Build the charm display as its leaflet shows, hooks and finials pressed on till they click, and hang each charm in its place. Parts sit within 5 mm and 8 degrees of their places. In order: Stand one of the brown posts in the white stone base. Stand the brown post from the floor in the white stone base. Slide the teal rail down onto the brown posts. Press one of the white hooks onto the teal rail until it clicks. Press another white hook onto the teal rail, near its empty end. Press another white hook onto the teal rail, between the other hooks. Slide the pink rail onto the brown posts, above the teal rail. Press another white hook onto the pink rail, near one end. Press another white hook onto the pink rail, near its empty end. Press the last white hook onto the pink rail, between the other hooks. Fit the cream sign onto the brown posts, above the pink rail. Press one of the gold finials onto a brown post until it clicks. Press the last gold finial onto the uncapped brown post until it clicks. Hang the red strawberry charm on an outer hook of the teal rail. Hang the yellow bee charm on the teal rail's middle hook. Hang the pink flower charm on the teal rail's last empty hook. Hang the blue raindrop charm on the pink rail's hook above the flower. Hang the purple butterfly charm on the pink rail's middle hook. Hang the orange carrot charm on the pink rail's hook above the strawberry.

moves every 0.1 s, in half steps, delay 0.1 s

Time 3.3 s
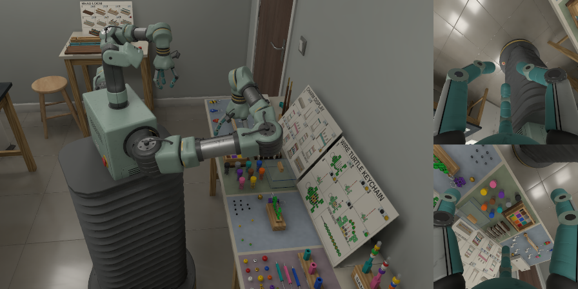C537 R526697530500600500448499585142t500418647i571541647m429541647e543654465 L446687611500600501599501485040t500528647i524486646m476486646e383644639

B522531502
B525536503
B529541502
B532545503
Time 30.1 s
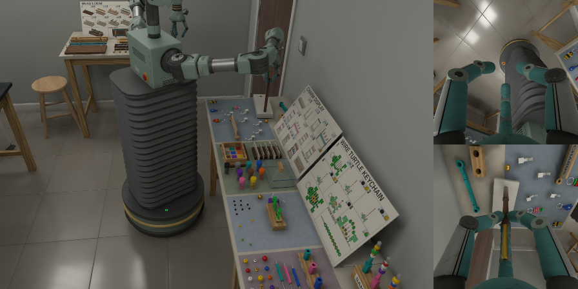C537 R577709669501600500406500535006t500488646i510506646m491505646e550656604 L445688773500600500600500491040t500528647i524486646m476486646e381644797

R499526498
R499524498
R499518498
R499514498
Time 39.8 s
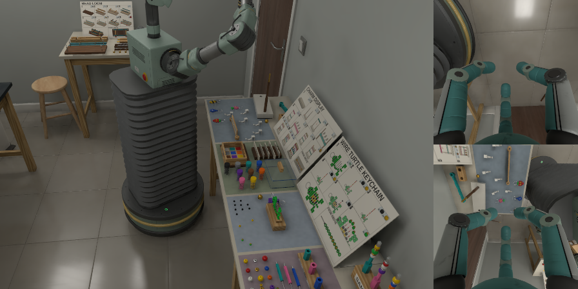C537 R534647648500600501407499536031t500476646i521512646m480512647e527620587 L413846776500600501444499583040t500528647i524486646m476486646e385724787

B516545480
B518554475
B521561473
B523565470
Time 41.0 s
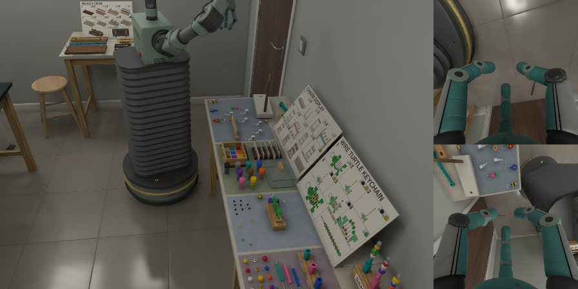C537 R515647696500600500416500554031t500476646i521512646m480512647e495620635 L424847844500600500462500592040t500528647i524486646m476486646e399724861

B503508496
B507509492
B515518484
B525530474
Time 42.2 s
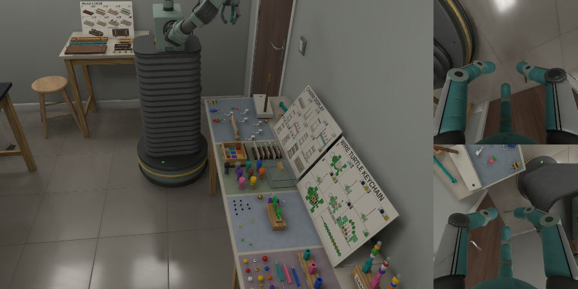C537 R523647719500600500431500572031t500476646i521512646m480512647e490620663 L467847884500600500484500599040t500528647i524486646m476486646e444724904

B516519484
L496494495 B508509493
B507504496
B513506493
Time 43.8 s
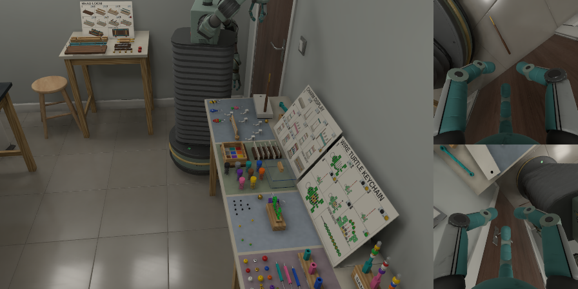C537 R566647732499600500451500587031t500476646i521512646m480512647e519620688 L553847906500600500509500600040t500528647i524486646m476486646e539724932

B526512486
B515507492
hold
hold
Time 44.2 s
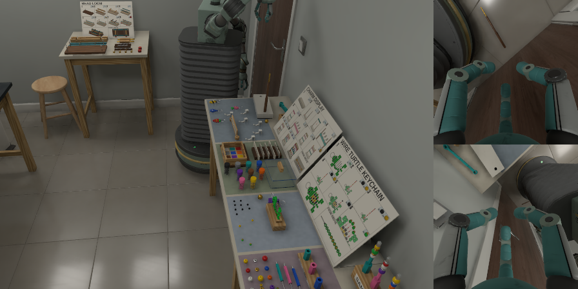C537 R571647732500600500454500589031t500476646i521512646m480512647e523620690 L563847907500600500512500599040t500528647i524486646m476486646e549724934

hold
hold
hold
hold
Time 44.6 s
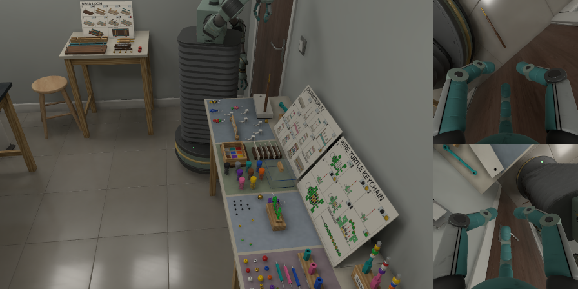C537 R569647732500600500454500589031t500476646i521512646m480512647e523620690 L563847907501600500512500599040t500528647i524486646m476486646e549724933

hold
hold
hold
hold
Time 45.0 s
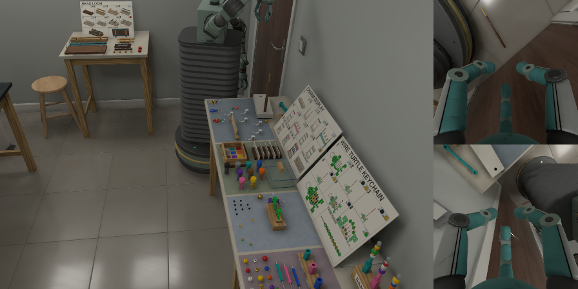C537 R570647732500600500454500589031t500476646i521512646m480512647e523620690 L563847907500600500512500599040t500528647i524486646m476486646e549724933

hold
hold
hold
R497504500 L499502498
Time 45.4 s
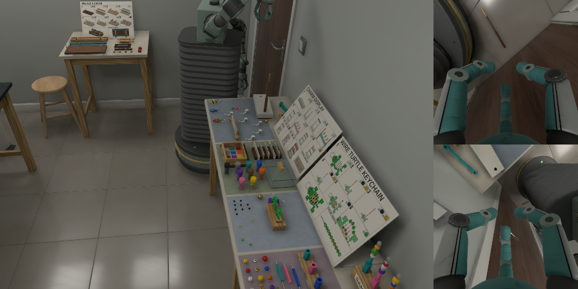C537 R570647732500600500454500589031t500476646i521512646m480512647e523620690 L563847907500600500512500599040t500528647i524486646m476486646e549724933

R496510501e503512500 L499510498e502514499
R497520500e503524500 L497520500e502524499
R497530500e502534503 L497530500e501534502
R497538500e502540503 L498538501e501542502
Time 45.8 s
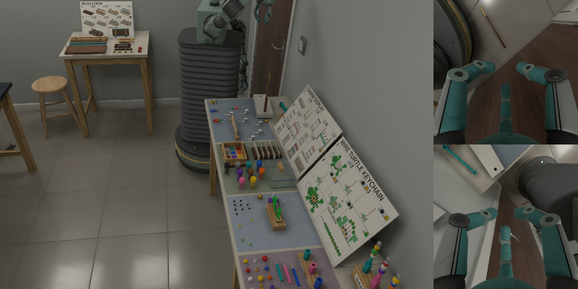C537 R570650732500600500454500589031t500476646i521512646m480512647e524623690 L563850907500600500512500599040t500528647i524486646m476486646e549727933

R497546500e501548502 L500546500e502548499
R497554500e504554499 L500554500e502556496
R497562500e505560496 L499562498e501562492
R497562500e505560496 L498560501e500560493
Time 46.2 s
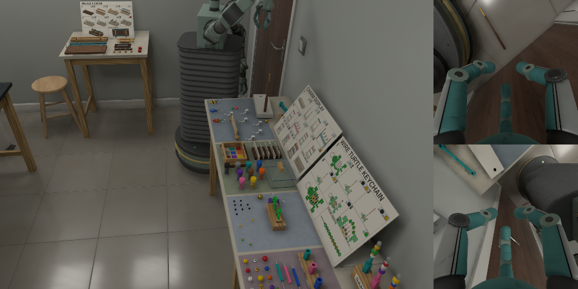C537 R570659732500600500454500589031t500476646i521512646m480512647e524632689 L563859907500600500512500599040t500528647i524486646m476486646e549736933

R497556500e504556499 L497556500e501556494
R497550500e503552500 L498550501e502552499
R496548501e504552502 L499548498e502552499
R497550500e503552500 L500548500e502552499
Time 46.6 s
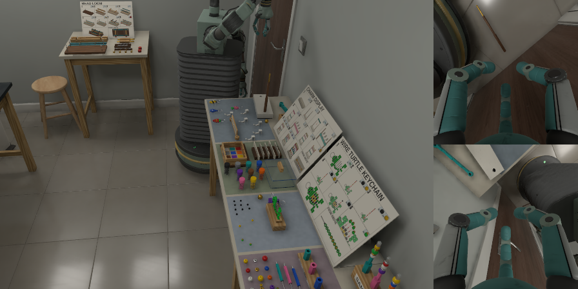C537 R570669732500600500454500589031t500476646i521512646m480512647e524641689 L563869907500600500512500599040t500528647i524486646m476486646e549745932

R497548500e504550502 L499548498e502550499
R497546500e502548503 L497546500e502550499
R498544501e502548503 L499546498e501550502
R498548501e502550503 L500548500e501552502
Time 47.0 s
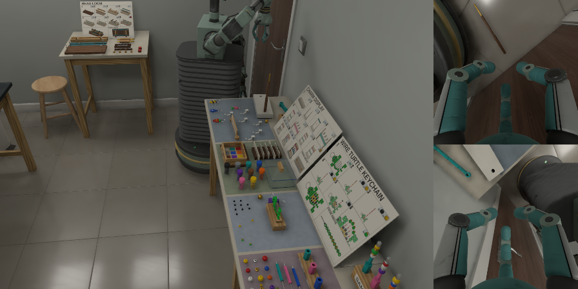C537 R570677732500600500454500589031t500476646i521512646m480512647e524650689 L563877907500600500512500599040t500528647i524486646m476486646e549754932

R498554501e503556500 L500552500e502556499
R497554500e503556500 L498552501e502556499
R497552500e503554500 L498550501e502554499
R497548500e501552502 L500548500e502552499
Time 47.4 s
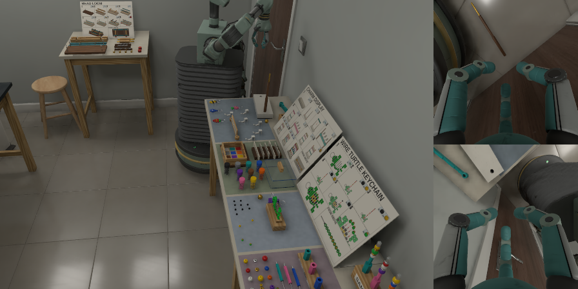C537 R570686732500600500454500589031t500476646i521512646m480512647e524659689 L563886907500600500512500599040t500528647i524486646m476486646e549763932

R497550500e503554500 L500552500e500554497
R497552500e503554500 L499552498e500554497
R497552500e503554500 L499552498e502554499
R497552500e503554500 L497552500e502554499
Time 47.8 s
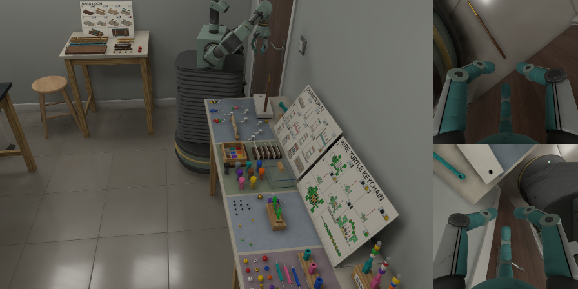C537 R570695732500600500454500589031t500476646i521512646m480512647e524668689 L563895907500600500512500599040t500528647i524486646m476486646e549772932

R497550500e501554502 L498552501e502554499
R498550501e501552502 L498550501e500554500
R498552501e501552502 L500550500e502554499
R498550501e501552502 L500548500e500552500
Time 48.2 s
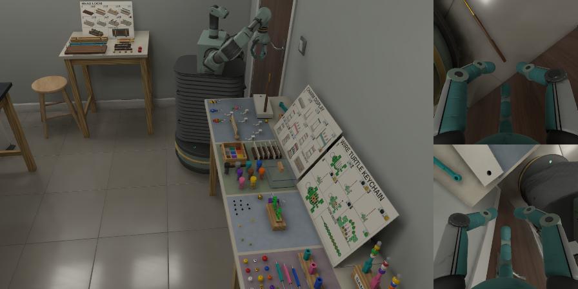C537 R570703732500600500454500589031t500476646i521512646m480512647e524675689 L563903907500600500512500599040t500528647i524486646m476486646e549779932

R497550500e503554500 L500550500e502554499
R497550500e503554500 L499550498e502554499
R497550500e503554500 L499552498e502554499
R497552500e503554500 L499552498e502554499
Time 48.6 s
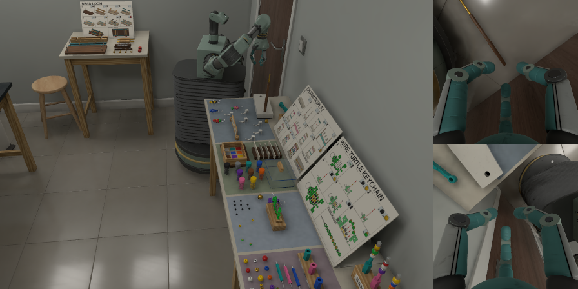C537 R570713732500600500454500589031t500476646i521512646m480512647e524686689 L563913907500600500512500599040t500528647i524486646m476486646e549790932

R497552500e503554500 L500552500e502554499
R497552500e501552502 L500550500e502554499
R499550498e501552502 L500550500e502552499
R500548500e501550502 L500548500e500552500
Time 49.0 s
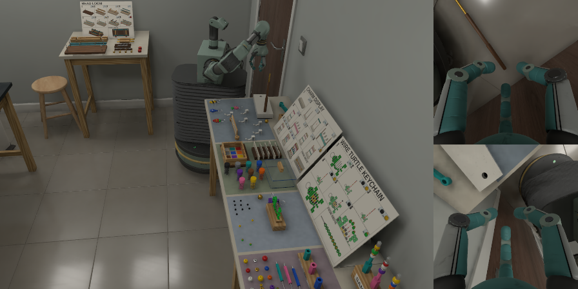C537 R570722732500600500454500589031t500476646i521512646m480512647e524695689 L563922907500600500512500599040t500528647i524486646m476486646e549799932

R498548501e504550502 L498548501e500552500
R498546501e502548503 L498546501e501548502
R497540500e501546504 L498540501e501544504
R497532500e499538506 L500532500e502536506
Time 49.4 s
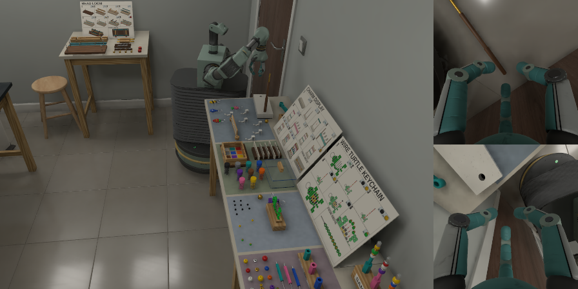C537 R570730732500600500454500589031t500476646i521512646m480512647e524703689 L563930907500600500512500599040t500528647i524486646m476486646e549807933

R497522500e501528504 L500522500e501526504
R498512501e502516503 L500512500e501516502
hold
hold
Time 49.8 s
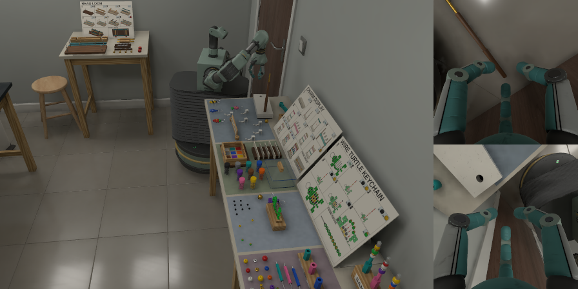C537 R570733732500600500454500589031t500476646i521512646m480512647e524706690 L562933907500600500512500599040t500528647i524486646m476486646e549810934

hold
L489516488
L478534477e477540480
L468550467e463556470
L465554466500498500500e459560468
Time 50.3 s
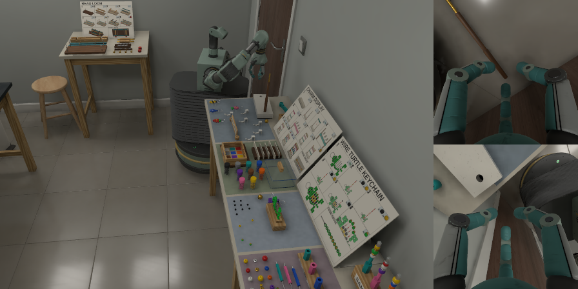C537 R570733732500600500454500589031t500476646i521512646m480512647e524707690 L561935905501600500512500599040t500528647i524486646m476486646e548813932

L465556466
L465556466
L464556465e465554456
L464554465e465552454
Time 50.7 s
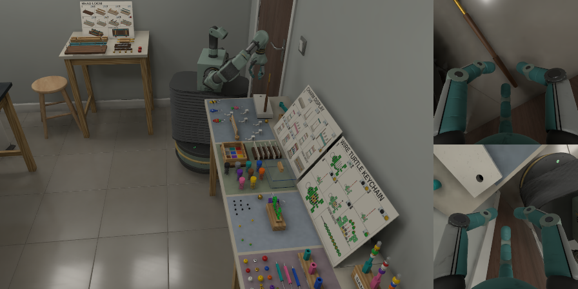C537 R570733732500600500454500589031t500476646i521512646m480512647e524707690 L556945900500600500511500599040t500528647i524486646m476486646e542822926

L465552466500498500500
L469548468
L477534480
hold
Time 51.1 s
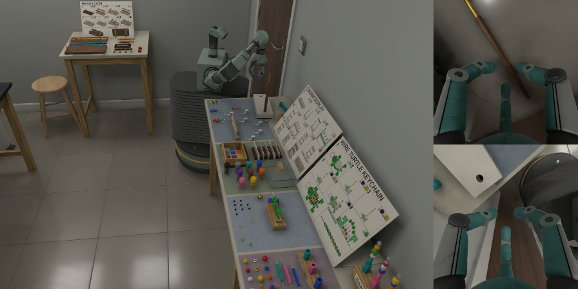C537 R570733732500600500454500589031t500476646i521512646m480512647e524707690 L550954894500600500511500599040t500528647i524486646m476486646e537831919

hold
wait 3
L502498499
L502500499
L503500498
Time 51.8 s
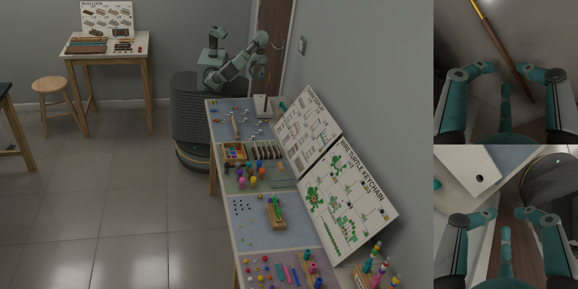C537 R570733732500600500454500589031t500476646i521512646m480512647e524707690 L548957892500600500510500599040t500528647i524486646m476486646e536833916

hold
hold
hold
L496510505
L493524510
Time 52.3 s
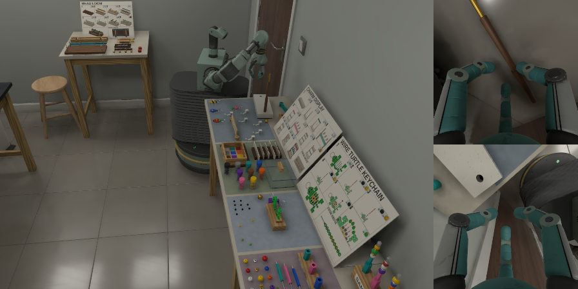C537 R570733732500600500454500589031t500476646i521512646m480512647e524707690 L549957892500600500510500599040t500528647i524486646m476486646e536833916

L491532512
L493530508
L495524504
L497520502
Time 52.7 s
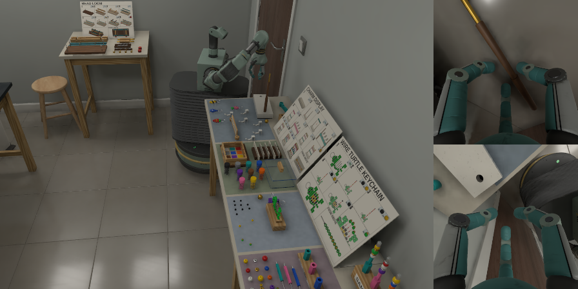C537 R570733732500600500454500589031t500476646i521512646m480512647e524707690 L548961894500600500510500599040t500528647i524486646m476486646e535836912

L498518501
L500516500
Li500500501
R500498503 Lt500499500i498501500m502502500
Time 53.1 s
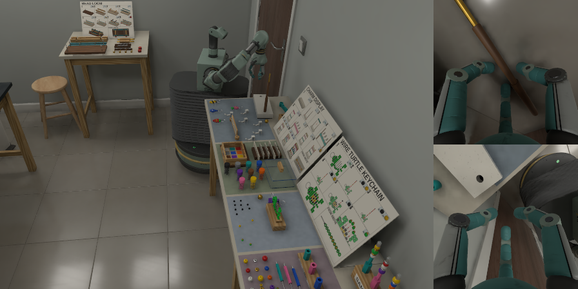C537 R569733731500600500454500589031t500476646i521512646m480512647e524707690 L548964894500600500510500599040t500527646i524486646m476485646e535837908

Lt500495499i493504498m507505498
Lt500491497i488507496m512508496
Lt500490497i487508496m513508496
L498510494498502501500
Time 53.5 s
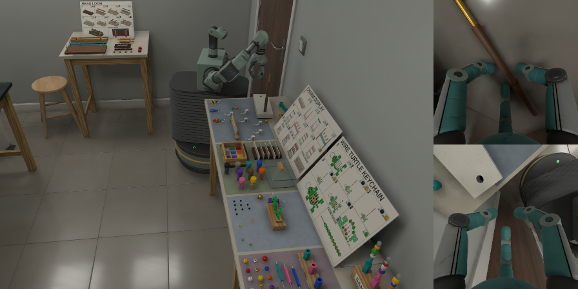C537 R570734732500600500454500589031t500476646i521512646m480512647e524707690 L548964895500600501510499600027t500523644i517490643m482489643e535838908

L498508487t500497501i498501500m502502500
Lt500509505i511493505m488494505
Lt500511505i512493505
Lt500512505i512493504m487493504
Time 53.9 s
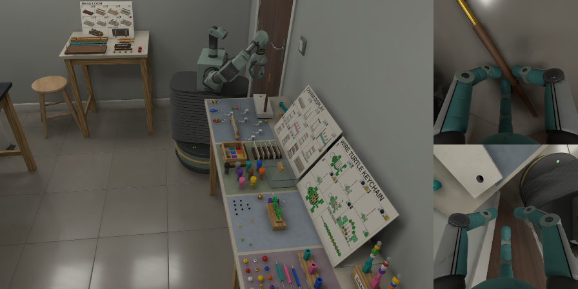C537 R570734731500600500454500589031t500476646i521512646m480512647e524707690 L548964896500600502510498599021t500521643i515491643m485492643e535838907

Lt500512505i512493504m487492504
Lt500513506i513492505m487491505
Lt500514506i513492505m486491505
L497508490t500514505i513491505m486491505
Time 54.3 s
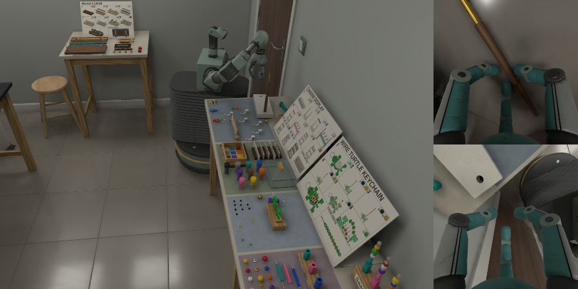C537 R569734731500600500454500589031t500476646i521512646m480512647e524707690 L548964895500600502510498599028t500523644i519490644m481490644e535838908

L497508490t500515505i513491505m486490505
L498506491t500516505i514491505m486490505
Lt500516505i514490505m486490505
Lt500516504i514490504m487490504
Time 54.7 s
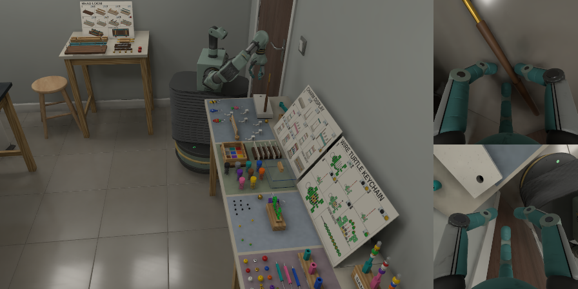C537 R570734731500600500454500589031t500476646i521512646m480512647e524707690 L548964895499600501510499599035t500525646i522488646m477488646e535837908

Lt500516504m487490504
Lt500516503i513490503m487490504
Li512490503
Lt500503503i504496503m495496503
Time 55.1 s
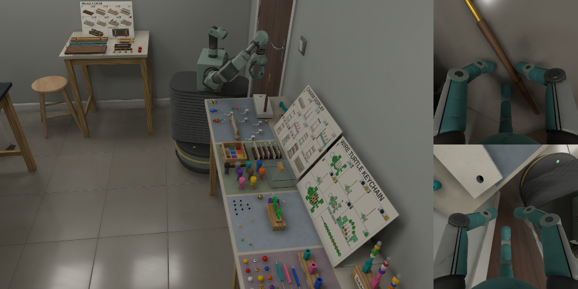C537 R570734731500600500454500589031t500476646i521512646m480512647e524707690 L548964895500600501511499599042t500529647i526486647m476486647e536837909

Lt500496501i497500501m502501501
Lt500494499i496502500m504502500
Lt500492499i494503500m505504500
hold
Lt500493499
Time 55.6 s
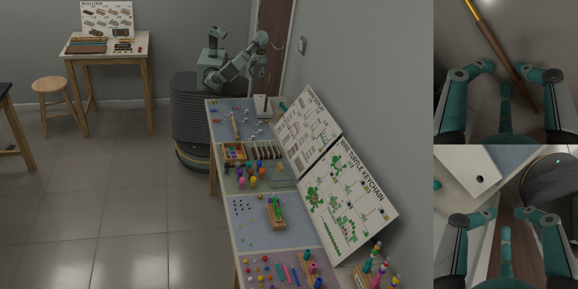C537 R570734731500600500454500589031t500476646i521512646m480512647e524707690 L548963894500600500511500599037t500523647i526487647m477487647e536837909

Lt500493499i493502499m506503499
Lt500494499
Lt500495500
Lt500495500m506501500
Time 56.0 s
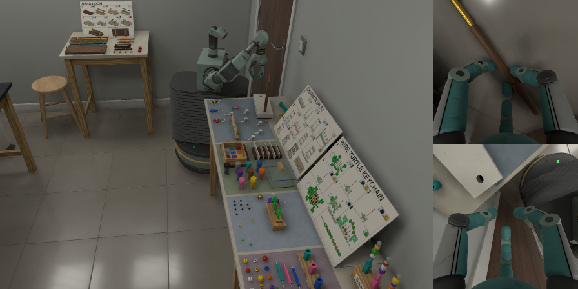C537 R570734731500600500454500589031t500476646i521512646m480512647e524707690 L548963894499600499511501599031t500516647i526489647m477489647e536837909

Lt500501500
hold
Lt500497499i494501499m505501499
Lt500491497i489503496m510504496
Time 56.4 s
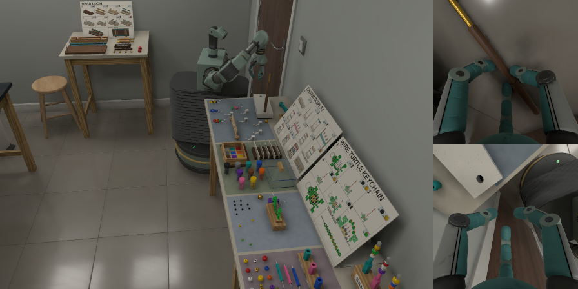C537 R570734731500600500454500589031t500476646i521512646m480512647e524707690 L548963894500600499511501599031t500516647i526489647m477489647e536837909

Lt500488495i484506494m515507494
Lt500489494i483507493m516508493
Lt500491496i491507496
L494506495500500500500m505507497
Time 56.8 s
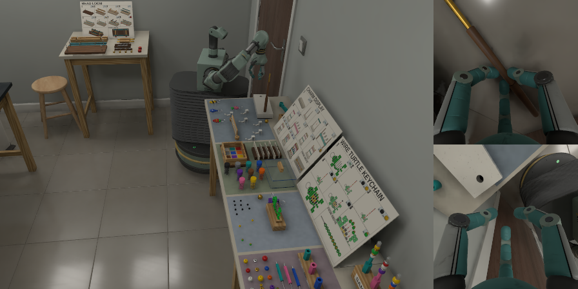C537 R570734732500600500454500589031t500476646i521512646m480512647e524707690 L548964895500600500511500599014t500511644i512488643m488489643e536838908

Li498507498m503507498
hold
hold
L494498495
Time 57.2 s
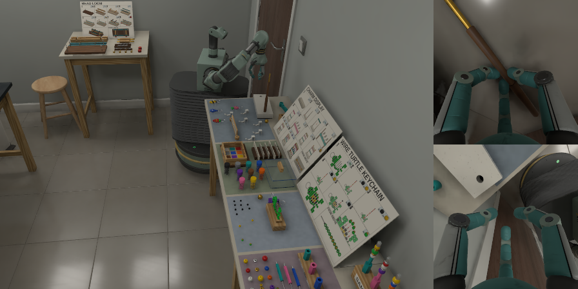C537 R570734732500600500454500589031t500476646i521512646m480512647e524707690 L548964895500600501511499599013t500511645i512489643m488489643e535838908

L494490495
L494480495
L496468498t500489495m501507499
L500458500t500491496i497505498m503505498
